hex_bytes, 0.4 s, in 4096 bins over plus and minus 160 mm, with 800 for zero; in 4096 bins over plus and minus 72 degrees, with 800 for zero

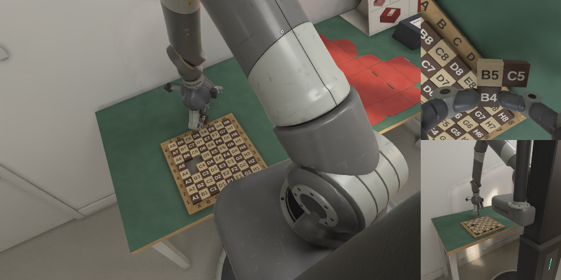R -109 708 565, 1 100 3, 29 -3 96, 22, tips 0 -26 158, 30 125 157, 0 19 160, -30 126 156. Base. Camera 775, -10 83 55, 99 12 0

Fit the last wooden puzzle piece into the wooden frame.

7A95237F07FB7FC9C0F4B800800800800800800800800800800800800800800800
